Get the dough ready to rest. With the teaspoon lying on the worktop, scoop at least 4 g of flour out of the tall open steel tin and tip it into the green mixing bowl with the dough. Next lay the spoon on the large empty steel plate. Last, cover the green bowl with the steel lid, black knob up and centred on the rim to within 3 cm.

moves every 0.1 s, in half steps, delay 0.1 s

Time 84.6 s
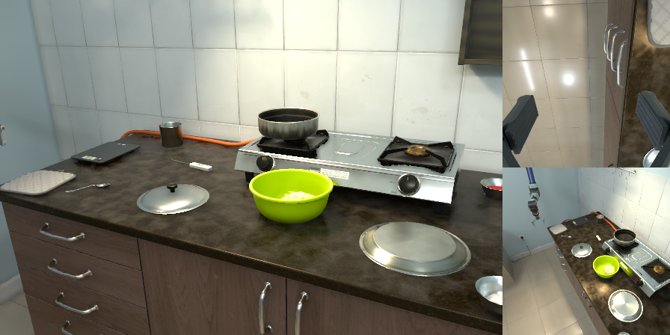C521 R315597543500600500548500588096e261538598

hold
B504501505
B514503519
B527506537
B538509552
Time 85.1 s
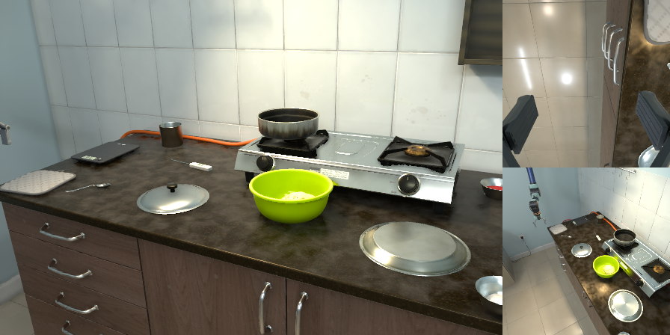C521 R324597546500600500543500590096e268538597

B544510560
B546511563
B543510559
B535508549
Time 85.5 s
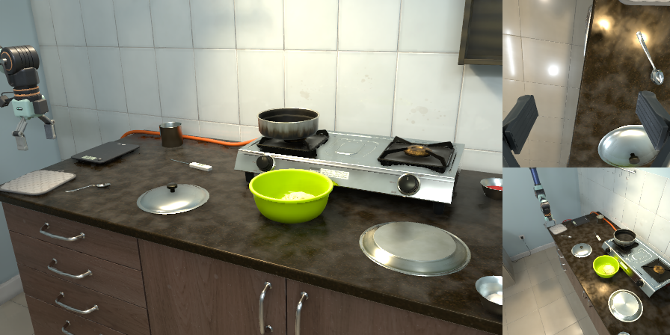C521 R354597556500600500526500597096e289538597

B524505534
B510503515
hold
hold
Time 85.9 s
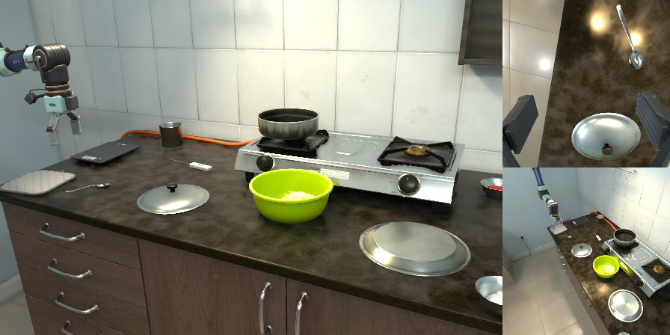C521 R364597562500600500520500598096e297538598

hold
hold
hold
R498506507501496502460
R495514516501492504460
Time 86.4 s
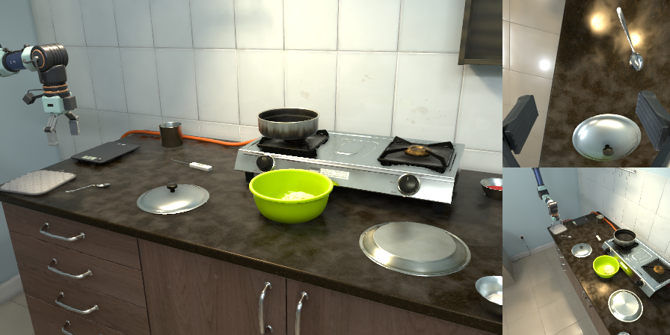C521 R363597561500600500520500598096e296538598

R489524531500484506460
R486534542500476506460
R483544553500472508463
R481552554501470510500
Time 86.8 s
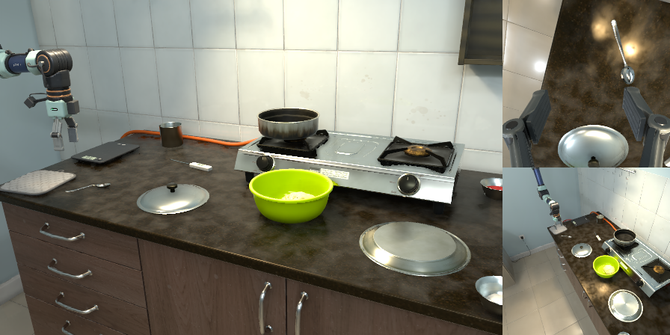C521 R361603569495600500506500600060e294539601

R482562551501472510500
R484570545500474508500
R488576537500480506500
R492580528499486504500
